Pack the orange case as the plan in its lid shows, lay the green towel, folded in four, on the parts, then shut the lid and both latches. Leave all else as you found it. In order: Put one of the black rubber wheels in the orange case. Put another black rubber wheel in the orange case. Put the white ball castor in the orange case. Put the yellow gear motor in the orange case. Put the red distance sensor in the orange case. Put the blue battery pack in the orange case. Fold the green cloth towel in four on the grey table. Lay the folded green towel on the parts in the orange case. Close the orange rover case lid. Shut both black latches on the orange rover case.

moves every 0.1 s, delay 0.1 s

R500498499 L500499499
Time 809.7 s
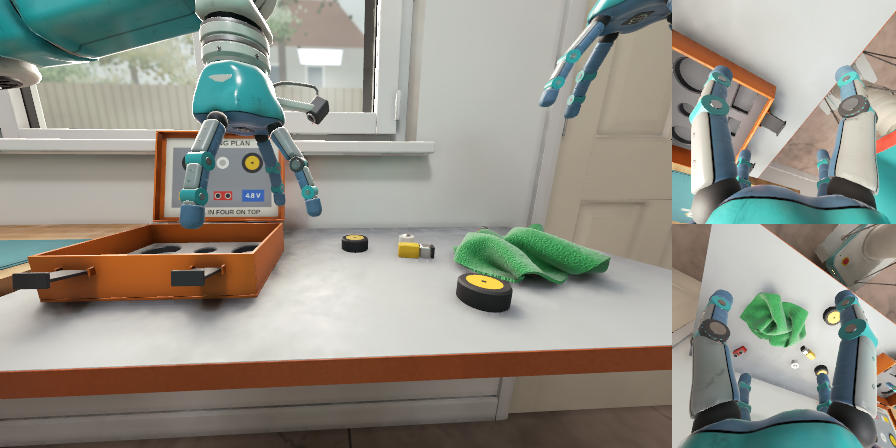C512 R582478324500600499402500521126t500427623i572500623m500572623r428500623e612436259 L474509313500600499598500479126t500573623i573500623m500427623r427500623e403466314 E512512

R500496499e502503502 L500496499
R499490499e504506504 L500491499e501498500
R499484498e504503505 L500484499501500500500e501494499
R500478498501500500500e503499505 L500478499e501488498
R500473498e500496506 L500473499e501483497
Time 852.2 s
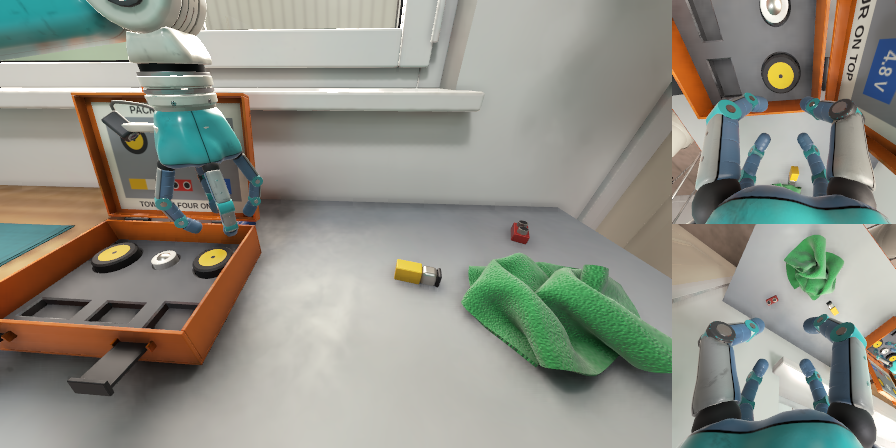C533 R582471325500600499402500521059t500464623i536500623m500536623r464500623e611448267 L463541314500600500440500580051t500532623i532500623m500468623r468500624e390493302 E512533

L555499496500503499500
L555499496501504500500
L555498496501504500500
L555498496500504499500
L555499497500504499500
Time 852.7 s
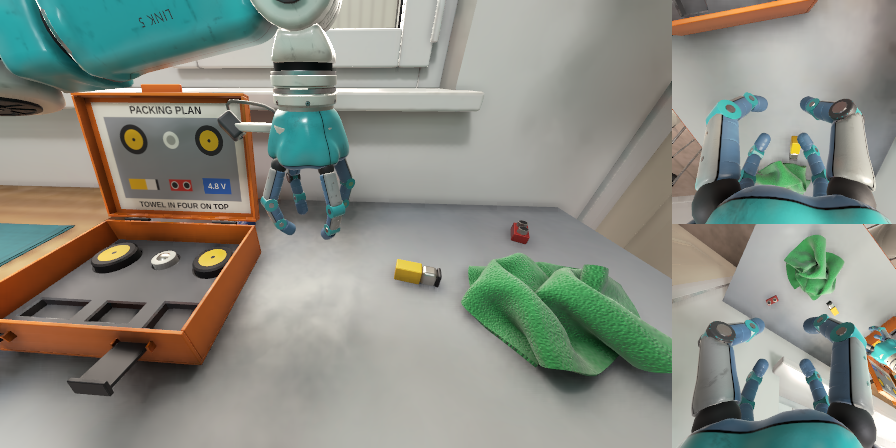C533 R582471325500600499402500521059t500464623i536500623m500536623r464500623e611448266 L493541313500600500446500584051t500532623i532500623m500467623r467500624e419497311 E512533

L555499497501504499500
L554499496501504500500
L550503496500504500500
L544510497500503499500
L529521499
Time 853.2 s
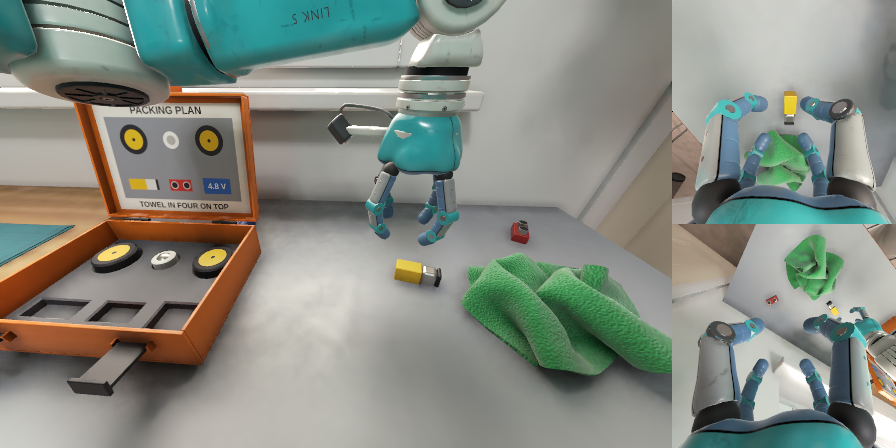C533 R582471325500600499402500521059t500464623i536500623m500536623r464500623e611448267 L522542311500600500452500588051t500532623i532500623m500467623r467500624e448494310 E512533

L514529499
L504529499
L501521500
L500511499
hold
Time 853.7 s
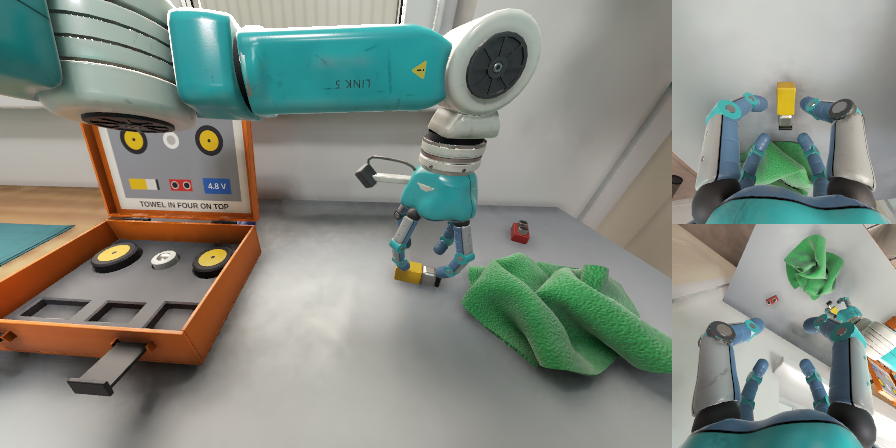C533 R582471325500600499402500521059t500464623i536500623m500536623r464500623e611448266 L528556311501600500452500588052t500532623i532500623m500467623r467500624e456499306 E512533

hold
hold
hold
L499504500
L500510501
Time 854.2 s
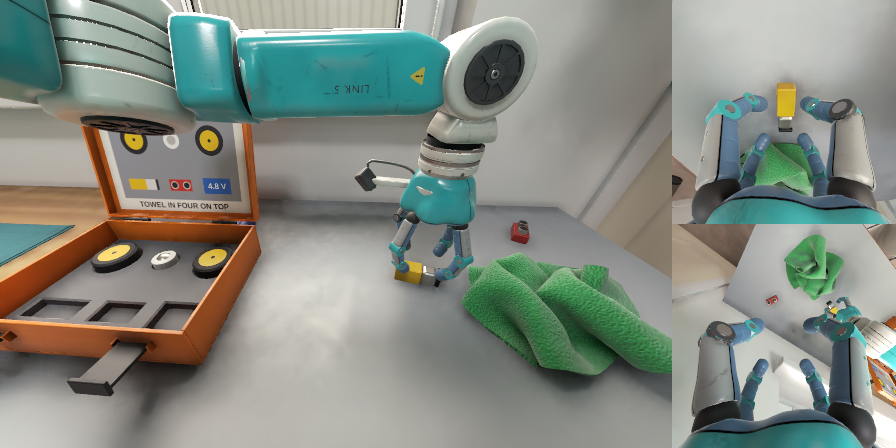C533 R582471325500600499402500521059t500464623i536500623m500536623r464500623e611448267 L528556311501600500452500588052t500532623i532500623m500467623r467500624e456500305 E512533

L500513501
L500511500
L500505500501500501500
hold
hold
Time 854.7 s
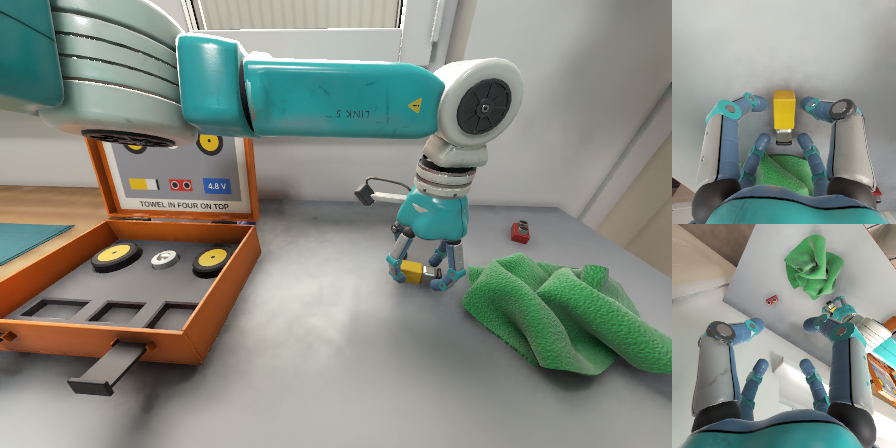C533 R582471325500600499402500521059t500464623i536500623m500536623r464500623e611448266 L528562312500600501453499588052t500532623i532500623m500467623r467500624e456502304 E512533

Lt500495500i495500500m500504500r505500500
Lm500505500r506500500
Lt500494500i495500500m500505500r506500500
Lt500494500i495500500m500505500r506500500
Lt500495500i495500500m500505500r506500500
